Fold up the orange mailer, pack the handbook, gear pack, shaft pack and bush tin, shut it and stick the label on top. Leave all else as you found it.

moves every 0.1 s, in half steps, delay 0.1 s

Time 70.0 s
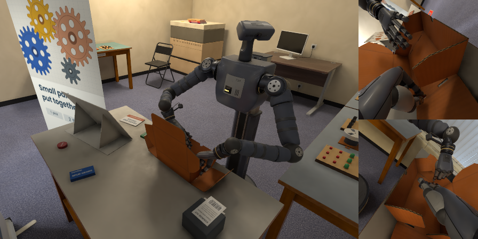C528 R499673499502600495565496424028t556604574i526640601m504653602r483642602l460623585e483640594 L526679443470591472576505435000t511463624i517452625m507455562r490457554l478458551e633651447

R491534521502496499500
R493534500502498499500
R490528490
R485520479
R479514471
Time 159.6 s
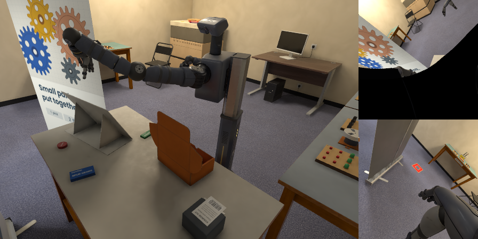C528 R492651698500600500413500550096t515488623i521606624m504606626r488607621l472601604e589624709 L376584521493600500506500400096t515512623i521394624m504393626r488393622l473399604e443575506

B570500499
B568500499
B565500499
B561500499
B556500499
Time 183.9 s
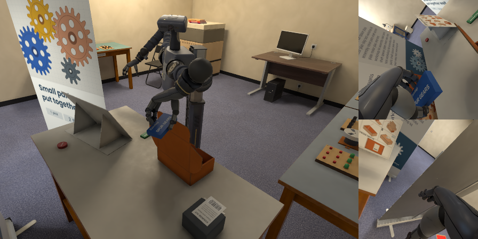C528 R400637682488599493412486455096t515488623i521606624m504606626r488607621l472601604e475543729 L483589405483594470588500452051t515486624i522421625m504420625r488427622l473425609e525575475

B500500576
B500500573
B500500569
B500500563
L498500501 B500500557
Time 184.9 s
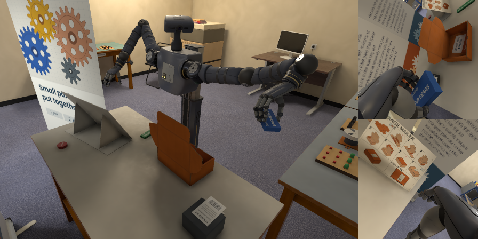C528 R379637624492599488444486418096t515488623i521606624m504606626r488607621l472601604e426543704 L583590420500594465600500499051t515486624i522421625m504420625r488427622l473425609e584576499

B500500512
R500500503 L497500500 B500500505
hold
hold
R500498500 L498500501
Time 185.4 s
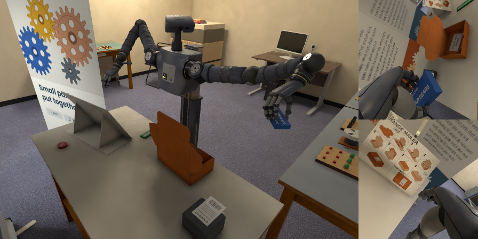C528 R378637619493599488448486416096t515488623i521606624m504606626r488607621l472601604e422542700 L591590424501594465600500504051t515486624i522421625m504420625r488427622l473425609e588576502

R496490498502496499500 L494506505500502500500
R491480494503494498500 L483514507500506500500e511526509
R487474489504492499500 L477518506497508500500e520524518
R486468483504490499500e502430414 L474524509497508500500e524518527
R486466483503488498500e506440419 L472526515498510501500
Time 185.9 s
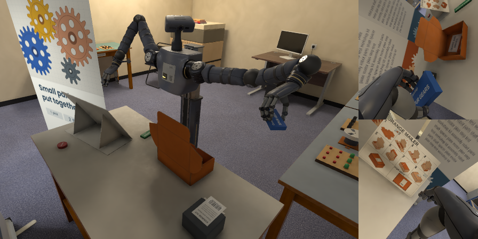C528 R376633618494599490451488414096t515488623i521606624m504606626r488607621l472601604e422532690 L588592425501593464600499500051t515486624i522421625m504420625r488427622l473425609e591580504

R485466486503488498500e508466453 L470526517500510500500
R486466488503490498500e509490489 L469526515498510501500
R481458484505488496500e508498504 L461532518498512501500
R476446480508484497500e504500502 L452542522498516501500
R475442479509482496500e499498496 L443550524497518502500
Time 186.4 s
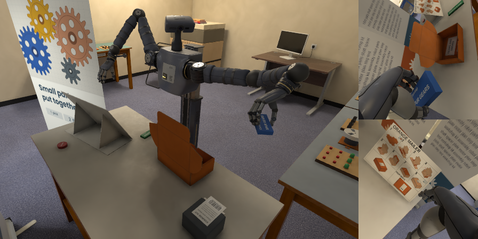C528 R373623614497600493461493408096t515488623i521606624m504606626r488607621l472601604e424523679 L579600428497593463600499491051t515486624i522421625m504420625r488427622l473425609e597583512

R479450481508484497500e497496492 L434558528497522502500
R484462484506488498500e494498492 L426566531496526501500
R491480491e495500496 L421568534494526502500
R496494498e497502500 L421568534495526504500
R498500501500500500500e498502501 L423568533497526502500
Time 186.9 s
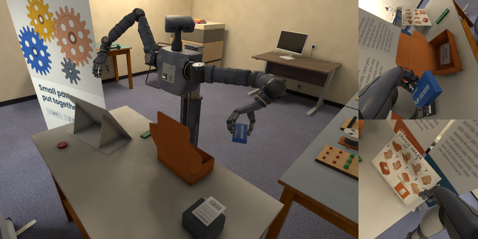C528 R368612610500600500472500404096t515488623i521606624m504606626r488607621l472601604e423522677 L561616436488591461596499470051t515486624i522421625m504420625r488427622l473425609e602586519

R500500500 L422568532497526502500
L422568532495526504500
L420570533495526504500
L423570533495526504500
L423568533495526504500
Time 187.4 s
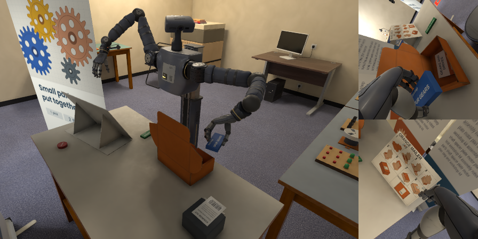C528 R368612610500600500472500404096t515488623i521606624m504606626r488607621l472601604e423523677 L539635445477589461586500449051t515486624i522421625m504420625r488427622l473425609e602588519

L422568532496526505500
L423570531498526504500
L434572528497522502500
L446574524497518502500
L466578515498512501500
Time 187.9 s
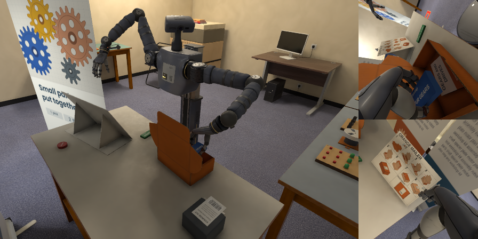C528 R368612610500600500472500404096t515488623i521606624m504606626r488607621l472601604e423522677 L518654453466587465572500430051t515486624i522421625m504420625r488427622l473425609e596590510

L485582506t502479496m500508498
L497576502
L500564500
L500546500
L501532502
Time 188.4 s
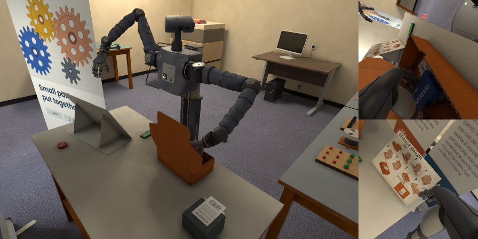C528 R368612610500600500472500404096t515488623i521606624m504606626r488607621l472601604e423523677 L513673455464587466568500427051t515486624i522421625m504421625r488427622l473425609e589591502

L501520502
L500512500
hold
hold
L501500502
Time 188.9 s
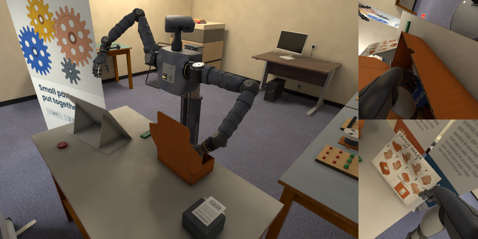C528 R368612610500600500472500404096t515488623i521606624m504606626r488607621l472601604e423523677 L513680455464587466568500427051t515486624i522421625m504421625r488427622l473425609e587592499

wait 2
L500500500500502500500
Lt500489499i499507499m500504499
Lt500499500i500501500m500501500
Lt500501500i500499500m500499500r500498500l500498500
Lt500502500i500497500m500497500r500497500l500497500
Lt500503500i500496500m500496500r500495500l500495500
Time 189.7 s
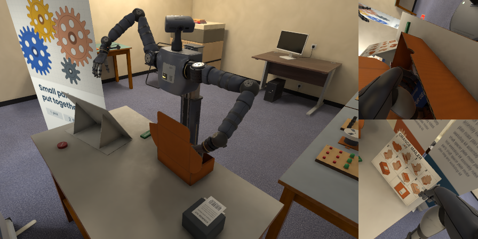C528 R368612610500600500472500404096t515488623i521606624m504606626r488607621l472601604e423523677 L513680455463587467567500426054t515489624i521420625m504419625r488426622l473424609e587592499

Lt500507500i500493500m500493500r500490500l500490500
Lt500514500i500486500m500486500r500483501l500482497
Lt500514500i500486500m500486500r500483500l500483496
Lr500485499
Ll500495498
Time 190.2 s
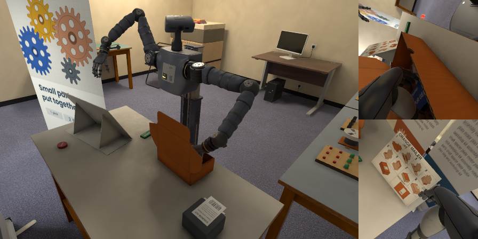C528 R368612610500600500472500404096t515488623i521606624m504606626r488607621l472601604e423523677 L513680455463587467567500426085t515503624i521404626m504404625r488407623l473404606e587592499

hold
hold
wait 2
L500494500
L500482500
L500464500
